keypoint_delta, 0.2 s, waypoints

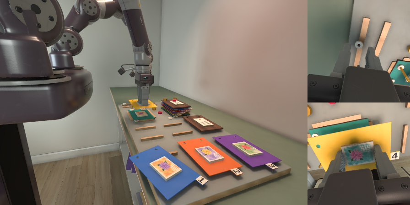R -45 162 618, 1 100 0, 34 0 -94, 58. L -45 192 862, -1 100 -1, 34 -1 -94, 32. Base. Camera 261, 1 26 97, 100 -3 0

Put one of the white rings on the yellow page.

R498500502499500496496501505 L501504499499500502499499502 B500500500
